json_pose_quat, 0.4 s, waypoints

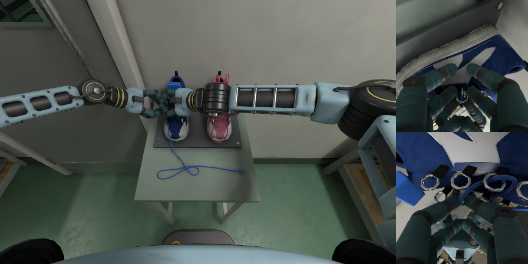R 546 109 948, 44 70 -55, -80 3 -60, 1, tips 18 -8 131, 19 10 132, -19 6 130, -19 -6 130. L 568 141 917, 38 -67 -64, 83 -4 55, 12, tips 19 14 131, 19 -14 131, -19 -14 131, -19 14 132. Base. Head 0 55. Camera 142 1 1373, 56 0 -83, 0 -100 0
{"right": {"position": [0.546, 0.109, 0.948], "rotation": [0.469, -0.694, 0.544, 0.049], "gripper": 0.001, "thumb": [0.018, -0.008, 0.131], "index": [0.019, 0.010, 0.132], "middle": [-0.019, 0.006, 0.130], "ring": [-0.019, -0.006, 0.130]}, "left": {"position": [0.568, 0.141, 0.917], "rotation": [0.423, 0.721, 0.547, -0.055], "gripper": 0.012, "thumb": [0.019, 0.014, 0.131], "index": [0.019, -0.014, 0.131], "middle": [-0.019, -0.014, 0.131], "ring": [-0.019, 0.014, 0.132]}, "base": [0.000, 0.000, 0.000], "head": [0.001, 0.959]}

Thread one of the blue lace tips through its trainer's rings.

{"right": {"position": [0.545, 0.109, 0.948], "rotation": [0.468, -0.695, 0.544, 0.051], "gripper": 0.000, "thumb": [0.018, 0.001, 0.128], "index": [0.019, -0.002, 0.126], "middle": [-0.019, -0.002, 0.126], "ring": [-0.019, 0.002, 0.126]}, "left": {"position": [0.569, 0.141, 0.916], "gripper": 0.000, "thumb": [0.019, 0.007, 0.131], "index": [0.019, -0.009, 0.131], "middle": [-0.019, -0.008, 0.131], "ring": [-0.019, 0.007, 0.132]}, "base": [0.000, 0.000, -0.001]}
